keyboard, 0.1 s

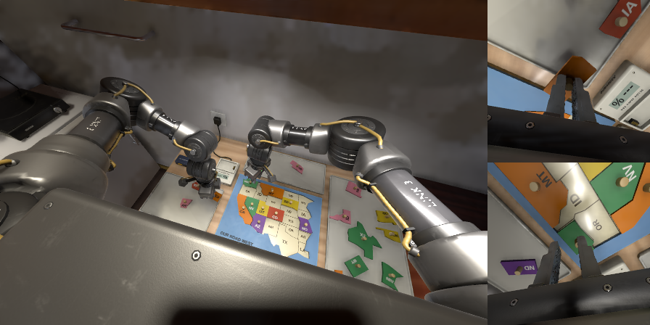R 57 650 347, 0 100 1, -69 1 -72, 24. L -133 651 278, 1 100 1, 6 -1 100, 10. Base. Camera 727, 0 83 56, 100 0 0

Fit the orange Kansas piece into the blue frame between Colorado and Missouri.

R> d24 r1 s6 L> d16 r1 s5 e8 x10
